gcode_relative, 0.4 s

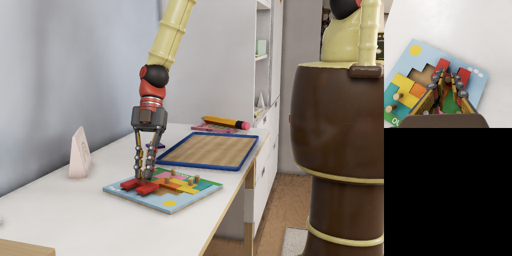R 495 496 59, -11 44 -89, 97 25 1, 13. Camera -53 1347 400, 42 -88 -22, -91 -42 -1

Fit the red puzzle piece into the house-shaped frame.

G91 G1 X-0.8 Y1.6 Z-5.5 A-0.3 B0.5 C0.0 S7.4
